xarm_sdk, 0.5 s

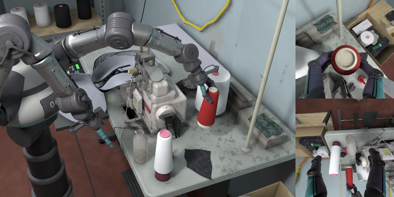R 254 25 202, 31 33 -89, -73 68 0, 83, tips 0 -50 96, 8 49 97, -8 49 97. L 503 306 227, 58 3 -81, 4 -100 -1, 39, tips 0 27 96, 8 -23 97, -8 -25 96. Camera 644 -569 883, -31 73 -61, 92 39 0
right.set_servo_cartesian([254.2, 25.4, 201.8, -180.0, 26.9, -132.7])
right.set_gripper_position(850)
right.move_thumb(0.0, -49.9, 96.1)
right.move_index(7.6, 49.0, 96.9)
right.move_middle(-7.6, 49.0, 96.9)
left.set_servo_cartesian([503.4, 306.3, 227.0, -179.6, -35.7, 2.2])
left.set_gripper_position(401)
left.move_thumb(0.0, 26.7, 95.8)
left.move_index(7.6, -22.9, 96.7)
left.move_middle(-7.6, -24.7, 96.4)

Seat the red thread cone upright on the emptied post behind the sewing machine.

right.set_servo_cartesian([254.2, 25.2, 201.8, -180.0, 26.9, -132.8])
left.set_servo_cartesian([454.1, 361.3, 340.9, -179.7, -35.9, 10.9])
left.set_gripper_position(249)
left.move_thumb(0.0, 4.2, 89.8)
left.move_index(7.6, -6.0, 92.6)
left.move_middle(-7.6, -6.7, 92.3)
